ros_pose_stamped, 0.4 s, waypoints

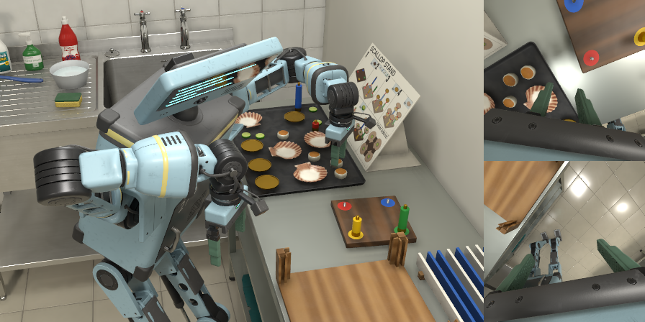R 333 -274 1190, 0 0 -100, 0 -100 0, 110. L 389 358 1041, 1 -1 -100, -10 -100 1, 40. Base. Camera 807 -1209 2092, -35 76 -55, 91 42 -1
right_pose: {position: {x: 0.3334, y: -0.2744, z: 1.1900}, orientation: {x: 1.000, y: 0.001, z: 0.000, w: 0.000}}
right_gripper: {position: 0.1100}
left_pose: {position: {x: 0.3892, y: 0.3582, z: 1.0409}, orientation: {x: 0.999, y: -0.048, z: 0.005, w: 0.004}}
left_gripper: {position: 0.0403}
base: {forward: 0.0000, left: 0.0000, turn_left: 0.000}

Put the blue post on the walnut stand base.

right_pose: {position: {x: 0.3334, y: -0.2745, z: 1.1900}, orientation: {x: 1.000, y: 0.001, z: 0.000, w: 0.001}}
left_pose: {position: {x: 0.3349, y: 0.4438, z: 1.0454}, orientation: {x: 0.986, y: 0.168, z: 0.003, w: 0.003}}
base: {forward: -0.0001, left: 0.0001, turn_left: 0.000}
